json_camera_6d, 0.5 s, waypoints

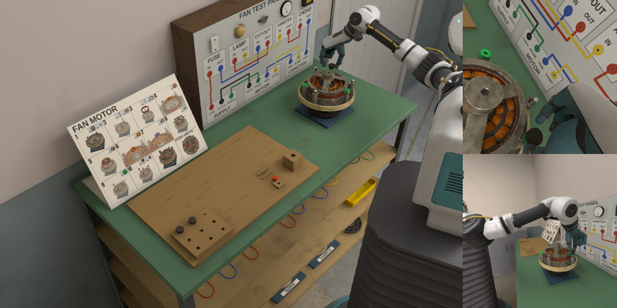R 373 -339 1760, 3 74 67, -96 -16 22, 17, tips 16 24 125, 15 69 126, 6 43 74, -10 41 66, -21 39 60. Base. Camera 1098, -4 -74 -67
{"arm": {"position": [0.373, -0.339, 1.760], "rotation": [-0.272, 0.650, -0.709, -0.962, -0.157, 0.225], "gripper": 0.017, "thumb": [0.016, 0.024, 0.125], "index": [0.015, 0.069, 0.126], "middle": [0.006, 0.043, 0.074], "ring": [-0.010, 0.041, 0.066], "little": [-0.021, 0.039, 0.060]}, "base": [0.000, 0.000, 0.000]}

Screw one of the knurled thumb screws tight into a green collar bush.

{"arm": {"position": [0.370, -0.360, 1.744], "rotation": [-0.281, 0.654, -0.703, -0.959, -0.164, 0.231], "gripper": 0.011, "thumb": [0.012, 0.029, 0.124], "index": [0.015, 0.069, 0.125], "middle": [0.006, 0.043, 0.074], "ring": [-0.010, 0.041, 0.065], "little": [-0.022, 0.039, 0.060]}, "base": [0.000, 0.000, 0.000]}
